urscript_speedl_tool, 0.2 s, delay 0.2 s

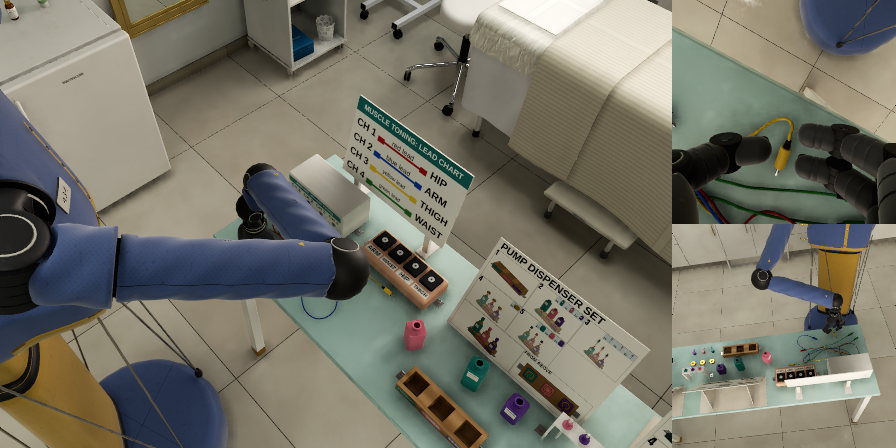R -209 1483 973, 2 100 3, -92 1 40, 21, tips 0 -22 158, 15 21 160, -15 21 160. Base. Camera 2337, 0 80 60, 100 0 0

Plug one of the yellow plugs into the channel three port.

speedl(in_tool([-0.013, 0.003, 0.029, 0.01, -0.01, 0.15]), a=5)
rq_move(220)
set_thumb([0.000, 0.000, 0.000])
set_index([0.000, 0.000, 0.000])
set_middle([0.000, 0.000, 0.000])
set_base([0.000, 0.000, 0.00])
